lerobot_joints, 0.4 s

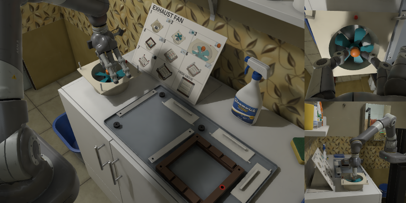R joints -51 46 -31 85 2 69 101, 595 290 91, -2 -9 -100, -23 -97 9, 39, tips 0 -32 175, 30 124 158, 0 30 178, -30 124 157. Torso joints 782. Camera 26 -464 809, 53 47 -71, 65 -76 -2
{"j1.pos": -50.7, "j2.pos": 46.5, "j3.pos": -30.8, "j4.pos": 85.1, "j5.pos": 2.2, "j6.pos": 68.5, "j7.pos": 100.5, "grip.pos": 25, "thumb_x.pos": 0.0, "thumb_y.pos": -32.1, "thumb_z.pos": 175.4, "index_x.pos": 30.3, "index_y.pos": 124.0, "index_z.pos": 157.6, "middle_x.pos": 0.0, "middle_y.pos": 29.9, "middle_z.pos": 177.9, "ring_x.pos": -30.3, "ring_y.pos": 124.3, "ring_z.pos": 157.0, "t1.pos": 781.7}

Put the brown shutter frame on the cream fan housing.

{"j1.pos": -51.5, "j2.pos": 43.0, "j3.pos": -32.1, "j4.pos": 83.8, "j5.pos": -1.4, "j6.pos": 74.2, "j7.pos": 99.4, "grip.pos": 26, "thumb_x.pos": 0.0, "thumb_y.pos": -32.0, "thumb_z.pos": 175.5, "index_x.pos": 30.3, "index_y.pos": 124.8, "index_z.pos": 157.2, "middle_x.pos": 0.0, "middle_y.pos": 30.5, "middle_z.pos": 178.1, "ring_x.pos": -30.3, "ring_y.pos": 124.1, "ring_z.pos": 157.1, "t1.pos": 781.7}
